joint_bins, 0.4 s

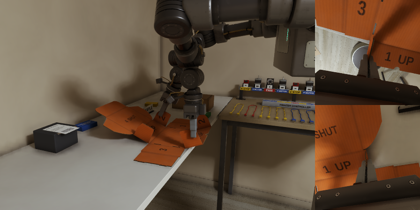R joints 84 19 -112 90 -58 -30 -19, 606 -159 869, 43 -3 -90, -5 -100 0, 2. L joints 90 6 -120 106 -61 -5 5, 414 72 866, -5 1 -100, -5 -100 -1, 2. Torso joints 799. Base. Camera 285 958 1191, 28 -93 -23, -96 -29 0

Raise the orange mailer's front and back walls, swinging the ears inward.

126 130 120 162 123 87 158 0 130 125 127 91 127 164 99 0 127 128 128 128
